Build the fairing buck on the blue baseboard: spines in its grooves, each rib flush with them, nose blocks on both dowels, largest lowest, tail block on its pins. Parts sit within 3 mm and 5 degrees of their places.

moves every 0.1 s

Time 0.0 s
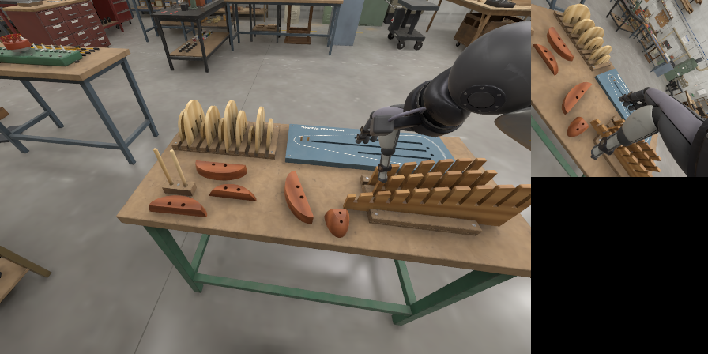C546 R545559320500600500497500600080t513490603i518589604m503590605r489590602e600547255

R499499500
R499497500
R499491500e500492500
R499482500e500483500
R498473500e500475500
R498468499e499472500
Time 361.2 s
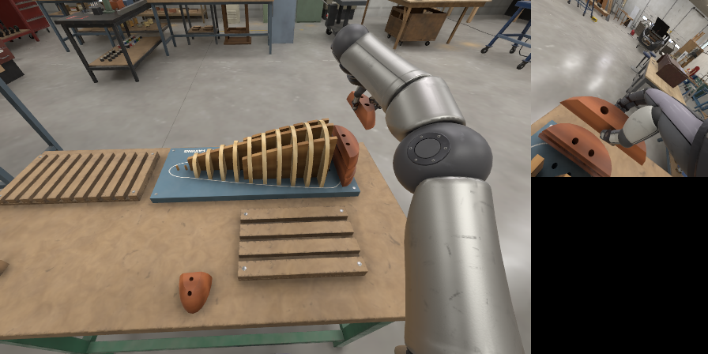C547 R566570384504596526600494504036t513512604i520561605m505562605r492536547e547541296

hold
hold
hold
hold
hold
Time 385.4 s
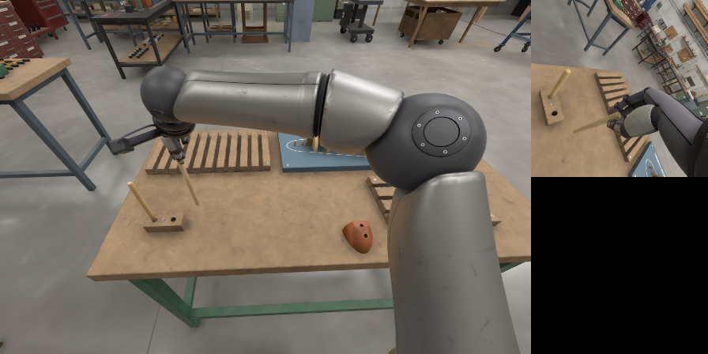C547 R454574338500600500450500587003t512531604i520550605m505544604r491536548e536529289

R561493528500513500500e541499496
R561493528501513500500e538500495
R561493528501513500500e536502494
R562493528500513500500e533503494
R562493527500513500500e531504494
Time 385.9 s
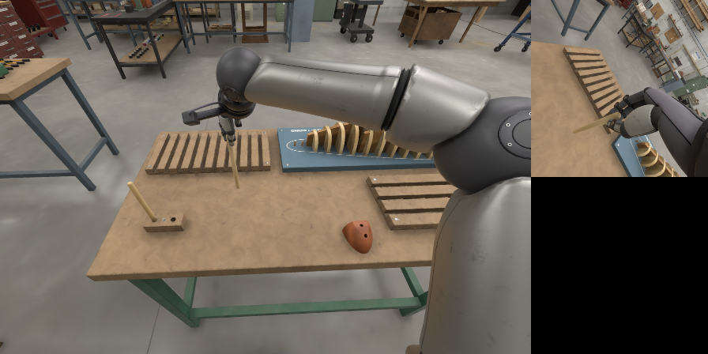C547 R481572350499600501468499595003t512531604i520550605m505544604r491536547e553529287

R562493528500513499500i499494498m501500500e528505494
R561493528501512499500e525506495
R561493528500512499500e522506495
R561493527500513500500e520507496
R561493527500513500500e517507497
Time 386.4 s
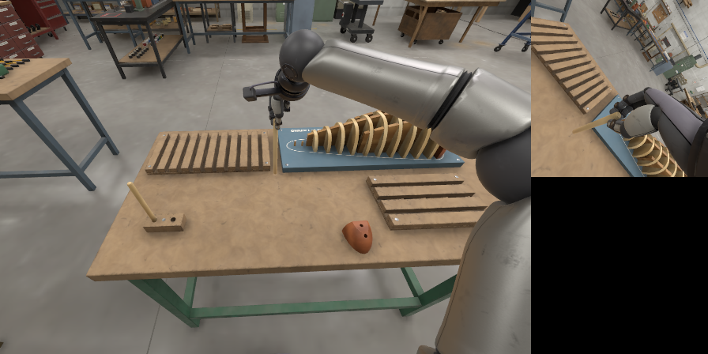C547 R508569363500600501486499599003t513532604i520550605m506545604r491536547e564532285

R561493528501513500500e514508498
R561493528501513499500e510508500
R560493528501513500500t502507498i498493498e507508502
R560493528500513500500t502508498m500499500e503509505
R561493528500513500500t502508497i498492497e499509508
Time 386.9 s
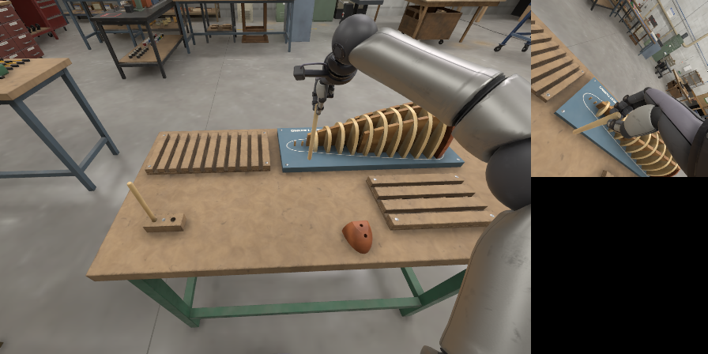C547 R534566375499600501505499600003t513532604i520550605m506545604r491536547e568536285

R561493527500513499500t502509497m499498500e494511511
R557493526501512499500
R549494522501510499500
R536495516501508499500
R520496508
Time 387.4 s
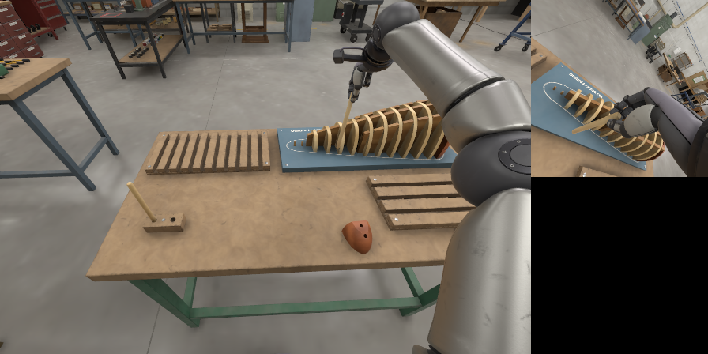C547 R558564386500600501522499598002t513532604i519550605m505544605r491536547e564540291

hold
Rt501506498i499493498m501501500
hold
hold
hold
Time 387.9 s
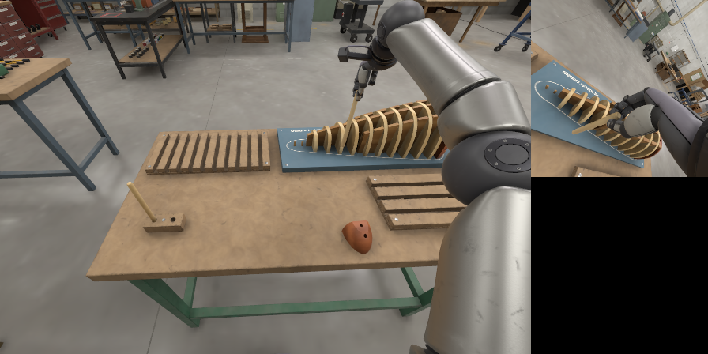C547 R560564387500600502523498597003t513531604i520550605m505545605r491536547e563541292

hold
R498498499
hold
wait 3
R499497499
R499492499e500494501
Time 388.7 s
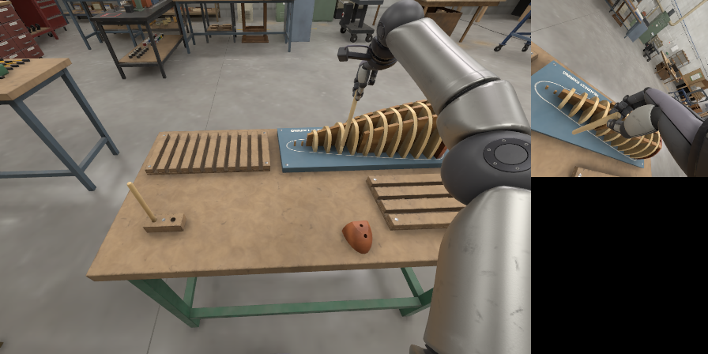C547 R560563387500600502523498597003t513531604i520550605m506545605r491536547e562541292

R499484499e500486501
R499475499e499478501
R499468499e496474501
R498467499e496473501
R498470499e498473501
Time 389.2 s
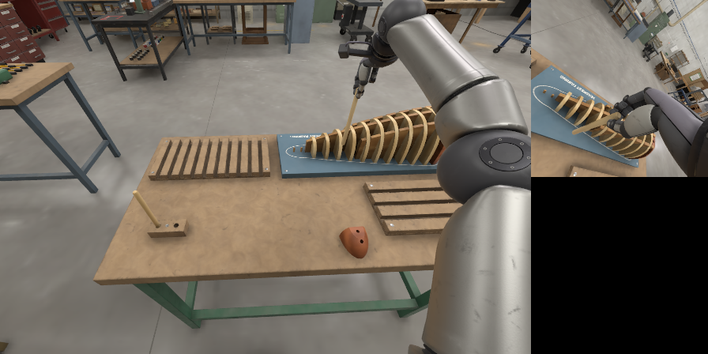C547 R560562387500600502523498597003t513531604i520550605m506545605r491536547e561541292

R499472499e499473500
R499473499e500474500
R499472499e500474500
R499472498e501474500
R499474498e501474500
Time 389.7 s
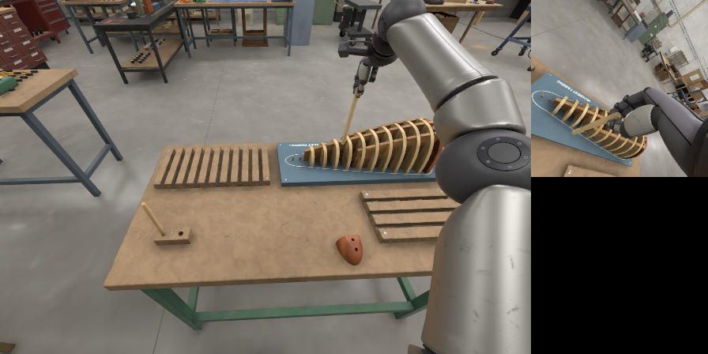C547 R560562387501600502523498597003t513531604i520550605m506545605r491536547e561541292

R499475499e501475499
R499480499e505476499
R499487499e505483499
hold
hold
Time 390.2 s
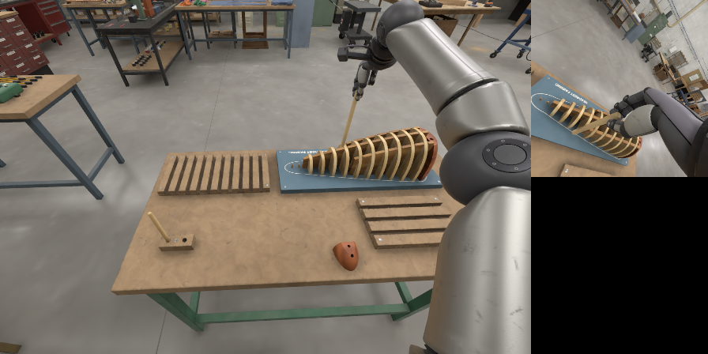C546 R560564387501600502523498597003t513531604i520550605m506545605r491536547e562541292

hold
hold
hold
B501496500
B503489500
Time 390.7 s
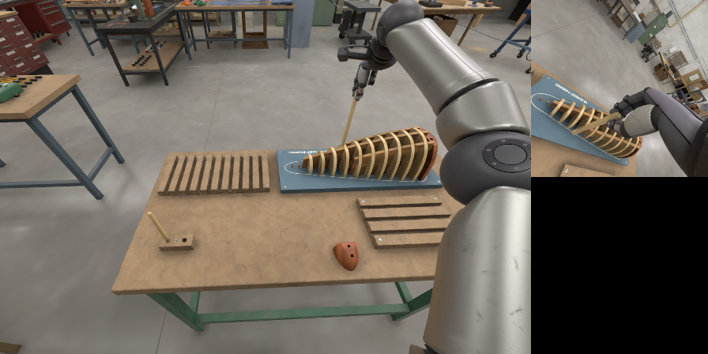C546 R560563387501600502523498597003t513531604i520550605m506545605r491536547e563541292

B507479501
B510470501
B512461501
B514453501
B516447501
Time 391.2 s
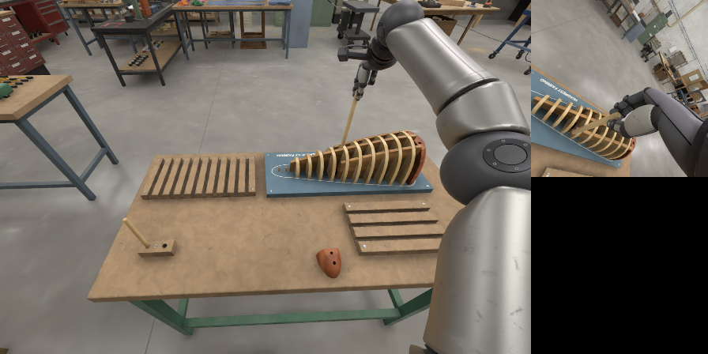C547 R560563387501600502523498597003t513531604i520550605m506545605r491536547e563541292

B518442502
B520438502
B521435502
B521433501
B520433502
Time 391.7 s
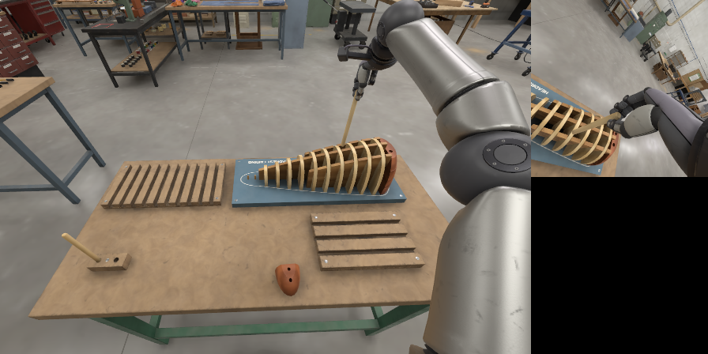C547 R560564387501600502523498597003t513531604i520550605m506545605r491536547e562541292

B520435502
B519438502
R497498498500500500500 B518442501
B516447501
B515454501
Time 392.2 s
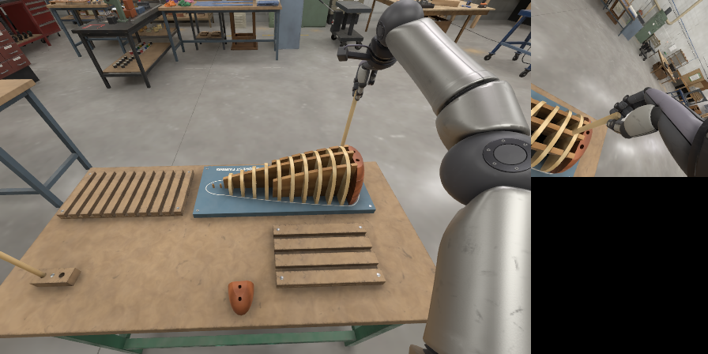C547 R559564387500600502523498597003t513531604i520550605m506545605r491536547e562541291

B512461501
B509470501
B506479501
B504488500
hold
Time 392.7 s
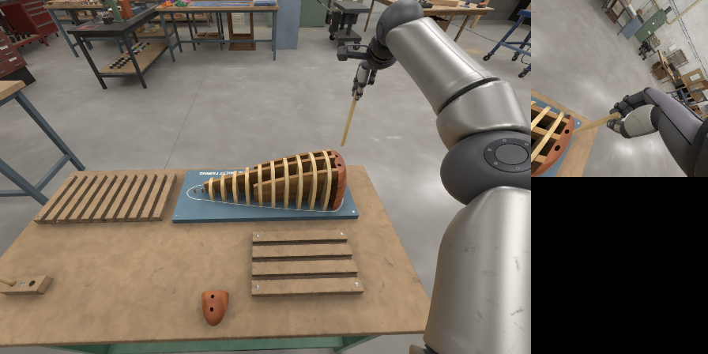C547 R559563387500600502523498597003t513531604i520550605m506545605r491536547e561541291

hold
hold
hold
hold
R500507499
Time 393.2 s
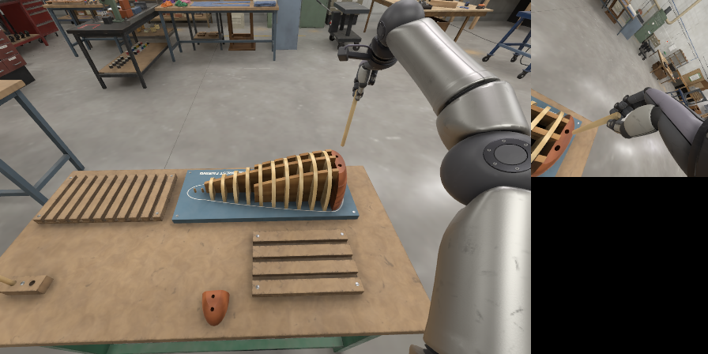C547 R560563387500600502523498597003t513531604i520550605m506545605r491536547e562541292

R498513499501500500500
R497518498502500500500
R497520498
R498520498502500501500
R498519499
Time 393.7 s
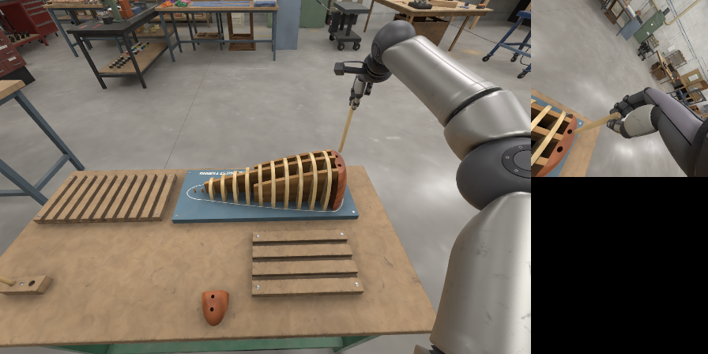C547 R559571387500600504523497597003t513531604i520550605m506545605r491536547e567542290

R498513499
hold
hold
hold
hold
R498500499
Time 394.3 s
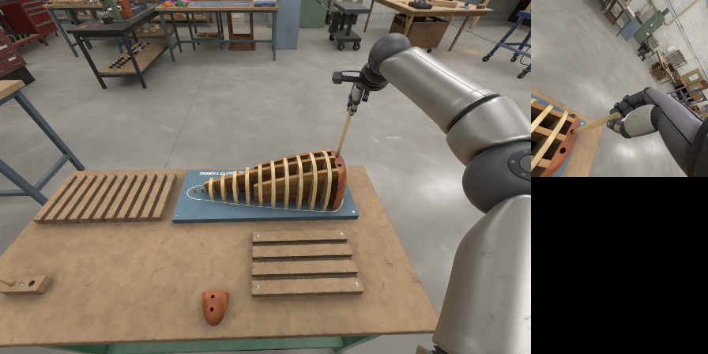C547 R559575387499600504523496597003t513531604i520550605m506545605r491536547e569543289

R498501500
R498503500
R498504500
R498504499
R499504499
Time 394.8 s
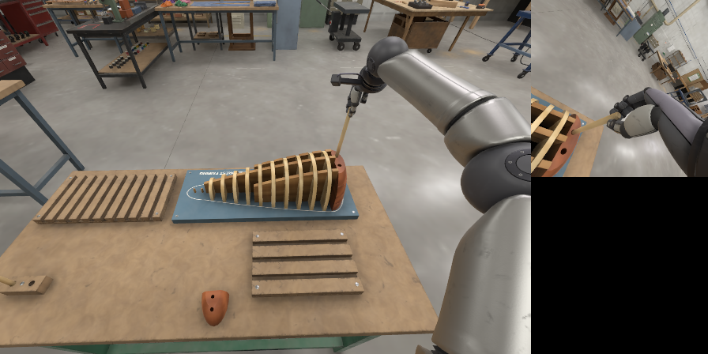C547 R559576387499600504523496597003t513531604i520550605m506545605r491536547e569543290

R499504499
R499504499
R499503499
hold
hold
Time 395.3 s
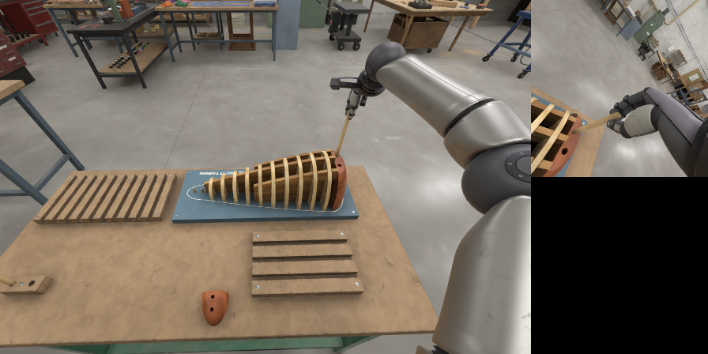C547 R559578388499600504523496597003t513531604i520550605m506545605r491536547e570544290

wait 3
R498500498t502508498i499492497m500499500
R498502497501500500500
R498504497t502509498
R498505497t502509497i498491497m500498500
R498506497
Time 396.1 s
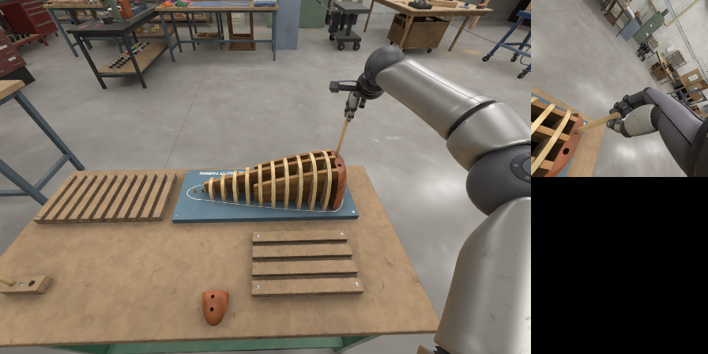C547 R558580387499600505523495597003t513531604i520549605m506544605r491536547e571544289

R499506498
R499506498
R499506499
R499506499
R499506499
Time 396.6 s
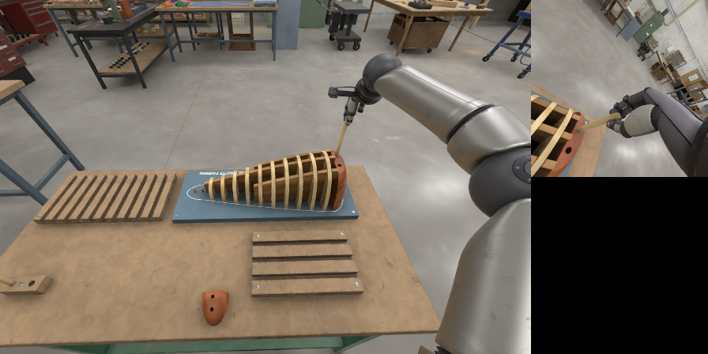C547 R558583387499600505523495597002t513531604i520549605m506543605r491536547e572544289

R499506499
R499506499
R498506499
R498506499
R499506498e504505500
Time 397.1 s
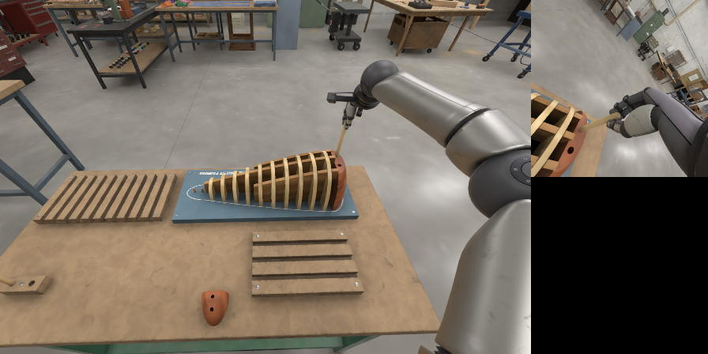C547 R558586387499600505523496597002t513531604i520549605m506543605r491536547e572545289

R499506498
R499506499
R499506499
R499506499
R499505499
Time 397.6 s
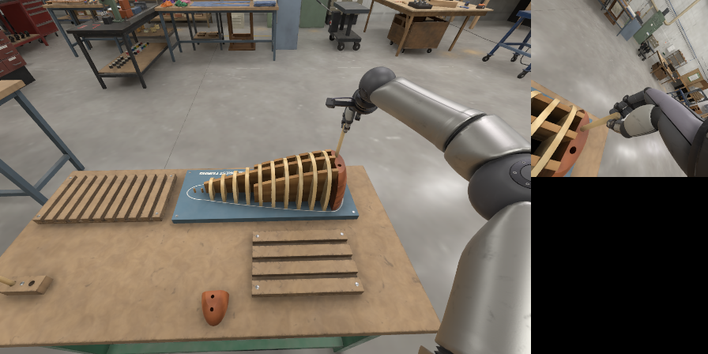C547 R558589387499600505523496597002t513531604i520549605m506543605r491536547e573547289

R499505499
R499506499
R499506499
R499506499
R499506499
